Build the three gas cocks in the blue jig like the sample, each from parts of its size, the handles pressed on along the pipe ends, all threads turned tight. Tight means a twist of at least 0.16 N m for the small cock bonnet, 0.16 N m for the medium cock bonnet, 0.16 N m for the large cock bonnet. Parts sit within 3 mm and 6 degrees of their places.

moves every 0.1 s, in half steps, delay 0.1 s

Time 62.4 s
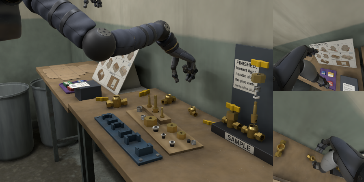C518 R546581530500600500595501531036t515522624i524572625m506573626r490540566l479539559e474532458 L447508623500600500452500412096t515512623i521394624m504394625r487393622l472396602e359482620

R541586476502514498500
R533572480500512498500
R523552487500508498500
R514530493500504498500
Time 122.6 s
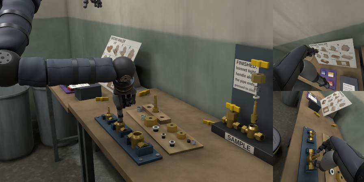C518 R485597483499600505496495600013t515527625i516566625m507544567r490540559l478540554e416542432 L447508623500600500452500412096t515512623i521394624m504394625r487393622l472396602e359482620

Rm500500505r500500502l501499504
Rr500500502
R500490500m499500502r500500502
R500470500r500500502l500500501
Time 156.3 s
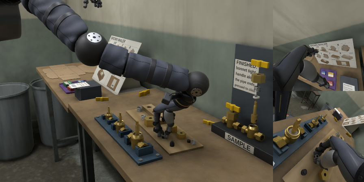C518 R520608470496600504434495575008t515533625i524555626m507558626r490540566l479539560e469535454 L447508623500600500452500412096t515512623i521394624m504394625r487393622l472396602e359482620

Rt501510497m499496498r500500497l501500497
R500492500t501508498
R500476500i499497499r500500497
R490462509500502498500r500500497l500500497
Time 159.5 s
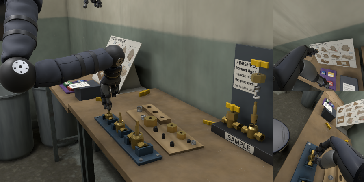C518 R472597508505600493470508595006t515535624i524554626m506557626r490542558l479541553e421548439 L447508623500600500452500412096t515512623i521394624m504394625r487393622l472396602e359482620

R500504498
R500502498
R502502496
R502502496502500502500
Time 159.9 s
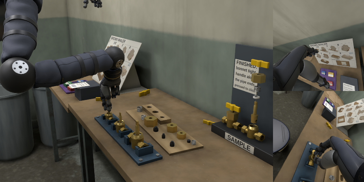C518 R472598508505600493470508595006t515535624i524554625m506557626r490542558l479541553e421548439 L447508623500600500452500412096t515512623i521394624m504394625r487393622l472396602e359482620

R502502496510500505500
R502504496519500509500
R502504498516500507500
R500504500512500505500
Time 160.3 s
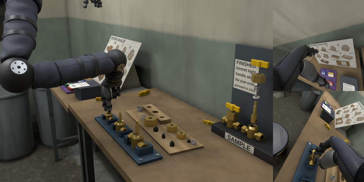C518 R472599507500600500469500595006t515535624i524554625m506557626r490542558l479541553e420549439 L447508623500600500452500412096t515512623i521394624m504394625r487393622l472396602e359482620

R500506500
R500508500
R498506502
hold
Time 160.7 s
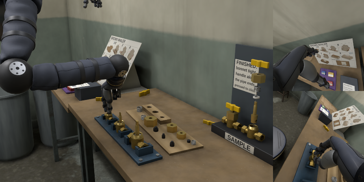C518 R472600507498600505469494595006t515535624i524554625m506557626r490542558l479541553e419549439 L447508623500600500452500412096t515512623i521394624m504394625r487393622l472396602e359482620

hold
hold
Rt500503499i500498499m500498499
Rt500501500i500499500m500499500
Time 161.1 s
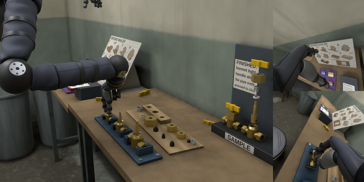C518 R472601508498600505469494595006t515535624i524554625m506557626r490542558l479541553e419549440 L447508623500600500452500412096t515512623i521394624m504394625r487393622l472396602e359482620

Rt500499500i500502500m500502500
Rt500497500i500503500m500503500
Rt500496500i500504500m500504500
Rt500492500i500511500m500508500r500500502l500499502
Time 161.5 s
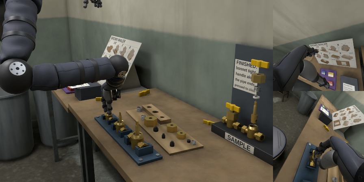C518 R472601508498600505469495595009t515533624i524555626m506559626r490542558l479541553e419549440 L447508623500600500452500412096t515512623i521394624m504394625r487393622l472396602e359482620

Ri500511500m500508500r500498503
Rr500497504l501498503
Rr500498504l500498503
Rr500500502l500498503
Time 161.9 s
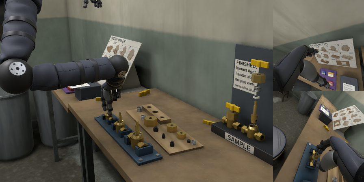C518 R472601508498600505469495595027t515526624i524567625m506568626r490540561l479540555e419549440 L447508623500600500452500412096t515512623i521394624m504394625r487393622l472396602e359482620

Rr500500502l500500502
Rr500500502l501500502
R500490500r500500502
R500472500
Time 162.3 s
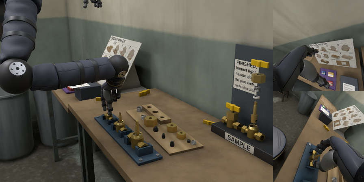C518 R472601508498600505469495595028t515525624i524568625m506568626r490539564l479539558e419549440 L447508623500600500452500412096t515512623i521394624m504394625r487393622l472396602e359482620

R500456500r500501501l500501501
R500450500
R520464501500508500500
R554492503500520500500
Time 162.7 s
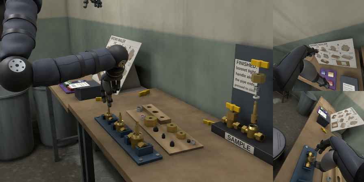C518 R472591508498600505470495595028t515525624i524568625m506568626r490540566l479539559e420547438 L447508623500600500452500412096t515512623i521394624m504394625r487393622l472396602e359482620

R580518506500530500500
R591532507500534500500
R591534507500532500500
R585532507500532498500
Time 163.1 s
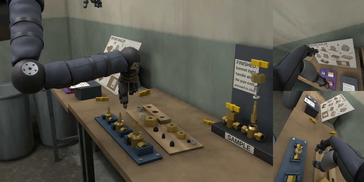C518 R490595509499600505492494600028t515525624i524568625m506568626r490540566l479539560e427550442 L447508623500600500452500412096t515512623i521394624m504394625r487393622l472396602e359482620

R572528506500528498500
R552520503500520498500
R532512502498512498500
hold
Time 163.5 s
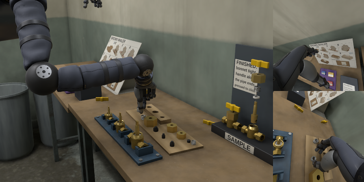C518 R504601511500600505510495599028t515525624i524568625m506568626r490540566l479539560e434554448 L447508623500600500452500412096t515512623i521394624m504394625r487393622l472396602e359482620

R502502500
hold
hold
R498512500e494508508
R498526500
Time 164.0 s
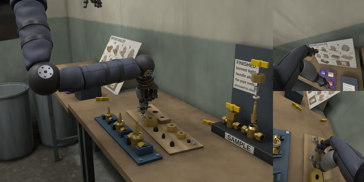C518 R505601511501600505511495599028t515525624i524568625m506568626r490540566l479539560e435554449 L447508623500600500452500412096t515512623i521394624m504394625r487393622l472396602e359482620

R498532500
R500528500
R500516500
R500506500
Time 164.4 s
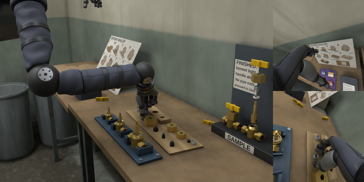C518 R505608511501600505511495599028t515525624i524568625m506568626r490540566l479539560e434556451 L447508623500600500452500412096t515512623i521394624m504394625r487393622l472396602e359482620

hold
hold
Rt500504500i500495500m500495500
Rt500505500m500494500
Ri500494500m500494500
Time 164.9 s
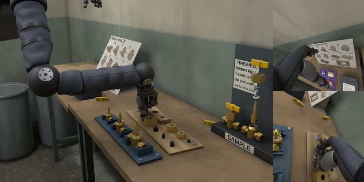C518 R505608511501600505511495599024t515527624i524566626m506566626r490540566l479539560e434556451 L447508623500600500452500412096t515512623i521394624m504394625r487393622l472396602e359482620

Rt500504500i500494500m500494499
Rt500504500i500494500m501494499
Rt500504500i500494500m501495500
Rt500499500i499494500m501500500
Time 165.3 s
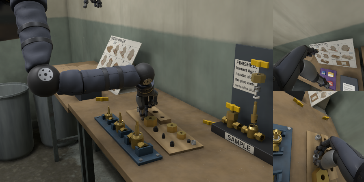C518 R505608511501600505511495599014t515531624i524560626m506559625r490540566l479539560e434556451 L447508623500600500452500412096t515512623i521394624m504394625r487393622l472396602e359482620

Rt501504499i499498499m500499499
Rt501509497i499497498m499497498r500500498l500500498
Rt502512497m499496498r500500497
R500498500t501509498m499497499l501500497
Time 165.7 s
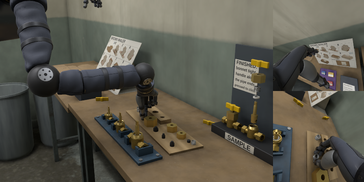C518 R505608511501600505511495599012t515532624i524558626m506558625r490540565l479539559e434556451 L447508623500600500452500412096t515512623i521394624m504394625r487393622l472396602e359482620

R500484500i499495499m500496499r500500497
R498468498r500500497l501501498
R489456487500498500500m500496498r500500497l500500498
R480448473500494500500t501509498i499495498r500500497l500500498
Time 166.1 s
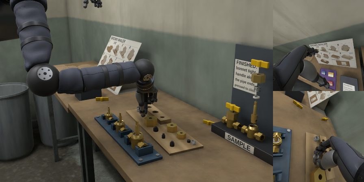C518 R504603510501600505511495599011t515532624i524558626m506558625r490540561l479540556e434555450 L447508623500600500452500412096t515512623i521394624m504394625r487393622l472396602e359482620

R465450452500490500500l500500498
R452456437500486500500t501510497i499495498m500496498r500501497l500501498
R446460429500484502500t501512496i499494498m500495498l500501498
R446460429500484502500l500501498
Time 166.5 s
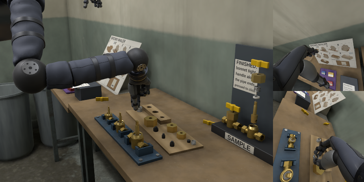C518 R496593499501600505502495600011t515532624i524558626m506558625r490541558l479540553e429550442 L447508623500600500452500412096t515512623i521394624m504394625r487393622l472396602e359482620

R450460433500486500500r499501499
R455466438500488500500i498494498l500501499
R467488456500490502500
R481510475500494502500r500501499
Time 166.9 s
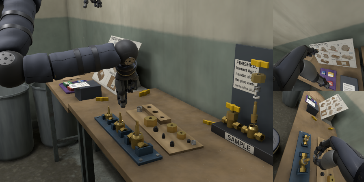C518 R487586486501600505493495600010t515533624i524558626m506558625r490541557l478541552e419543433 L447508623500600500452500412096t515512623i521394624m504394625r487393622l472396602e359482620

R493514488
hold
hold
hold
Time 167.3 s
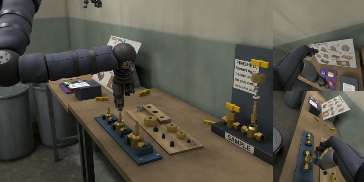C518 R485587482500600505491495599011t515532624i524558626m506558625r490542556l478542551e416542432 L447508623500600500452500412096t515512623i521394624m504394625r487393622l472396602e359482620

R498514502
R496528504
R498536502
R500536500
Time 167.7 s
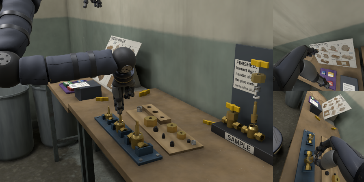C518 R484590483500600505491495599011t515532624i524558626m506558625r490542556l478542551e416543433 L447508623500600500452500412096t515512623i521394624m504394625r487393622l472396602e359482620

R500534500
R498530500t500511497r500501499
R500518500
R500506500
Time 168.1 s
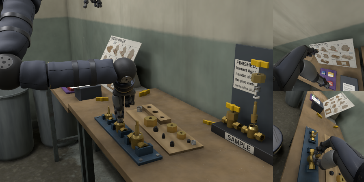C518 R484598482499600505491495599011t514532624i524558626m506558625r490543556l478542551e416545435 L447508623500600500452500412096t515512623i521394624m504394625r487393622l472396602e359482620

hold
hold
Rt500506499i499497499m500498499
Rt501500500i500501500m500499500
Rt500499500i500502500m500502500
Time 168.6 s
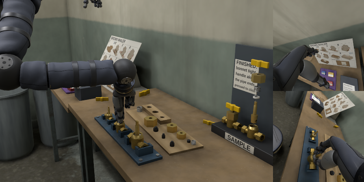C518 R484599483500600505491495599011t514532624i524558626m506558625r490543556l478542551e416545435 L447508623500600500452500412096t515512623i521394624m504394625r487393622l472396602e359482620

Rt500498500i500503500m500503500
Rt500497500i500504500m500504500
Rt500493500i500509500m500509500r500499502l500499501
Ri500510500m500509500r500498506l500500503
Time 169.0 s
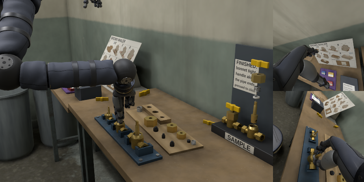C518 R484599483500600505491495599017t514529625i524561626m507561625r490543556l478542551e416545435 L447508623500600500452500412096t515512623i521394624m504394625r487393622l472396602e359482620

Rt501495500m500507500r500499504l500499504
Rr500497504l501497504
Rr500499505l501498505
hold
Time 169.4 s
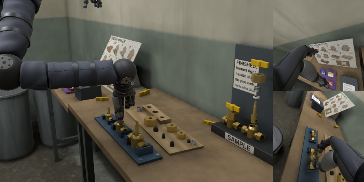C518 R484599482500600505491495599032t515523625i524570626m507570625r490541560l478541554e416545435 L447508623500600500452500412096t515512623i521394624m504394625r487393622l472396602e359482620

Rr500501503
Rr500500502l500500501
Rl500500501
R500490500
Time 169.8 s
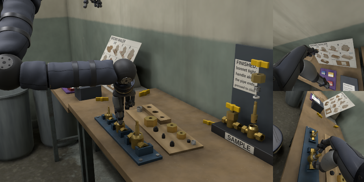C518 R484599482500600505491495599033t515523625i524571626m507571625r490540566l479539559e416545435 L447508623500600500452500412096t515512623i521394624m504394625r487393622l472396602e359482620

R500472500e500498498
R500458500
R498452500
R503458514500496500500
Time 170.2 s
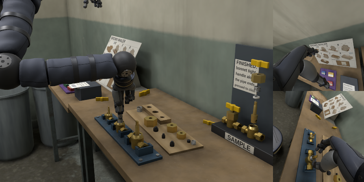C518 R484592482500600505491495599033t515523625i524571626m507571625r490540566l479539559e416545435 L447508623500600500452500412096t515512623i521394624m504394625r487393622l472396602e359482620

R514472537500490500500
R523492561500486500500
R530514578500482500500
R533526588500478500500
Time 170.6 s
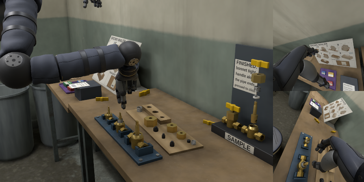C518 R487587490500600505484495599033t515523625i524571626m507571625r490540566l479539559e423544435 L447508623500600500452500412096t515512623i521394624m504394625r487393622l472396602e359482620

R535528590500478500500
R533526588500478500500
R531526588500478500500
R531526586502478500500
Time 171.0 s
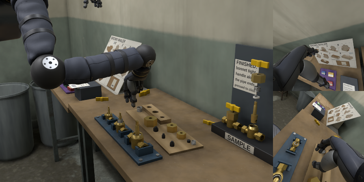C518 R495594512498600504466496594033t515523625i524571626m507571625r490540566l479539559e440548444 L447508623500600500452500412096t515512623i521394624m504394625r487393622l472396602e359482620

R531526582502480500500
R528522571502482498500
R521516553500486498500
R512508533500492500500
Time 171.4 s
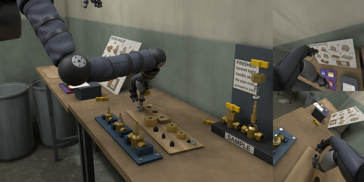C518 R501600529498600504452495588033t515523625i524571626m507571625r490540566l479539559e455550457 L447508623500600500452500412096t515512623i521394624m504394625r487393622l472396602e359482620

hold
hold
hold
R498500500
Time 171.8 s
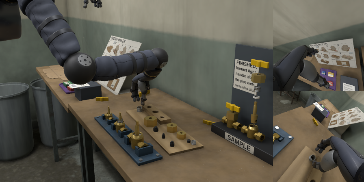C518 R501600532497600504451495587033t515523625i524571626m507571625r490540566l479539559e458550461 L447508623500600500452500412096t515512623i521394624m504394625r487393622l472396602e359482620

hold
hold
hold
R498500500
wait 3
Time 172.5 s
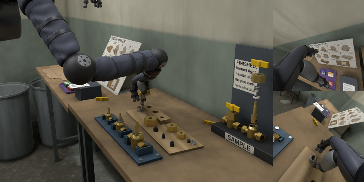C518 R501600532497600504451495587033t515523625i524571626m507571625r490540566l479539559e458550461 L447508623500600500452500412096t515512623i521394624m504394625r487393622l472396602e359482620

R500514502
R500528502
R500532500
R500528500
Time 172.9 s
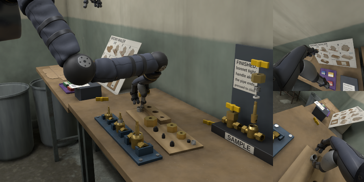C518 R501603532497600504451495587033t515523625i524571626m507571625r490540566l479539559e458551462 L447508623500600500452500412096t515512623i521394624m504394625r487393622l472396602e359482620

R500518500
hold
hold
hold
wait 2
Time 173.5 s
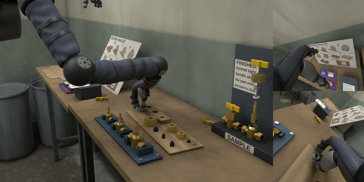C518 R501607532497600504451495587033t515523625i524571626m507571625r490540566l479539559e457552463 L447508623500600500452500412096t515512623i521394624m504394625r487393622l472396602e359482620

R502498498
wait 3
Rt500506500i500494500m500495500
hold
Ri500494500m500495500
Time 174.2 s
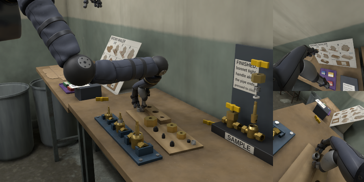C518 R502607532497600504451495587031t515524625i524570626m507570625r490540566l479539559e457551463 L447508623500600500452500412096t515512623i521394624m504394625r487393622l472396602e359482620

Rt500505500i500494500m500495500
Rt500504500i500494500m500495500
Rt500504500i500494500m500495500
Rt500499500i500499500m500495500
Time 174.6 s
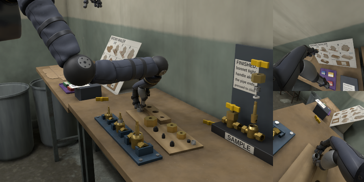C518 R502607532497600504451495587018t515530625i524562626m507563625r490540566l479539559e457551463 L447508623500600500452500412096t515512623i521394624m504394625r487393622l472396602e359482620

Rt500505499i499497499m500499499
Rt501511497i499495498m499498498r500501498l500500498
Rr500500497l501500497
R498490500
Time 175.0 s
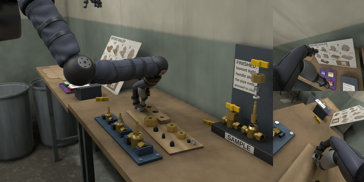C518 R502607532497600504451495587017t515529625i524561626m507561625r490540566l479539559e457551463 L447508623500600500452500412096t515512623i521394624m504394625r487393622l472396602e359482620

R498472500m500497499r500500497l501501497
R499458486r500500497
R498454460500504500500i499494498m500496499r500500497l500500498
R496458432500506500500r500500497l500500498e473486451
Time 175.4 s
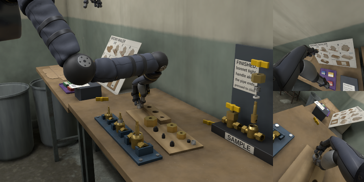C518 R502602531497600504451495587016t515531624i524561626m506562625r490540562l479540555e458550460 L447508623500600500452500412096t515512623i521394624m504394625r487393622l472396602e359482620

R495464410500506500500t501510497l500500498
R494470398500508500500t501511497i499494498m500496498r500501497l500501498
R494472394500508500500t501512497i498493498m500495498l500501498
R494474396500508502500
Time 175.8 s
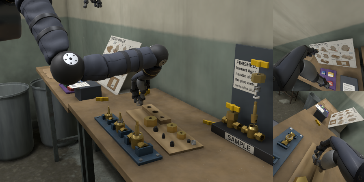C518 R501594512498600505455495589015t515531624i524561626m506561625r490540559l479540553e451546448 L447508623500600500452500412096t515512623i521394624m504394625r487393622l472396602e359482620

R494474396498508502500r499501499l500501499
R494472396498508500500l500501499
R494472396500506500500
R494474396500506500500r500501499
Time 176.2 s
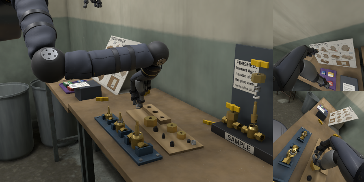C518 R501589492498600505460495592015t515531624i524561626m506561625r490541557l478541551e442541438 L447508623500600500452500412096t515512623i521394624m504394625r487393622l472396602e359482620

R494474396498508500500
R494472396498508502500
R494472400498508502500
R495486418498506500500
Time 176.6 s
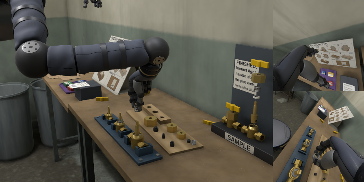C518 R500582466498600505467495594015t515531625i524561626m506561625r490542556l478542551e436536431 L447508623500600500452500412096t515512623i521394624m504394625r487393622l472396602e359482620

R497508446
R498516472500502500500
R501510490
hold
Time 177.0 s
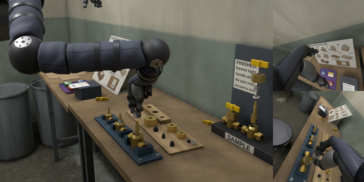C518 R499581453498600505470495595015t515531625i523561626m506561625r490542556l478542551e434533429 L447508623500600500452500412096t515512623i521394624m504394625r487393622l472396602e359482620

R500500502498500500500
hold
hold
R498512502
